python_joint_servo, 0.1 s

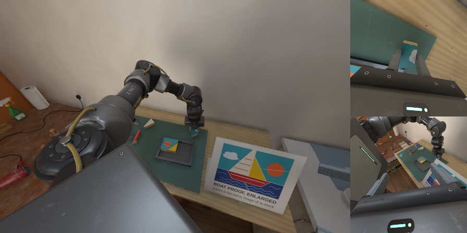R joints 133 51 -123 144 -2 14 -77, 324 -60 1398, -9 91 -41, 100 9 0, 110. L joints 91 44 -118 92 -56 -13 -3, 580 376 1013, 24 6 -97, 63 -77 11, 38. Torso joints 925. Base. Camera 108 61 1628, 51 54 -67, 73 -69 0
right.servo_j([2.326, 0.889, -2.145, 2.506, -0.037, 0.240, -1.340])
right.gripper.move(0.110)
left.servo_j([1.580, 0.766, -2.052, 1.602, -0.973, -0.232, -0.055])
left.gripper.move(0.038)
torso.move(0.925)
base.move(0.000, 0.000, 0.000)

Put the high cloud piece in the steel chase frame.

right.servo_j([2.325, 0.888, -2.146, 2.505, -0.037, 0.239, -1.341])
left.servo_j([1.605, 0.808, -2.098, 1.744, -0.926, -0.359, -0.290])
left.gripper.move(0.028)
